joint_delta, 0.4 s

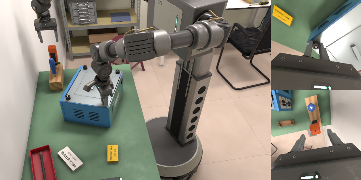R joints 111 34 -133 67 -68 27 51, 618 -432 273, 0 0 -100, 94 -33 0, 75. L joints 100 6 -122 94 -59 8 -6, 513 77 169, 0 0 -100, -5 -100 0, 23. Torso joints 835. Base. Camera 838 907 1040, -38 -64 -67, -87 50 2

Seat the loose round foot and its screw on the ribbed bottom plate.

L497499499497501498499515 B500500500
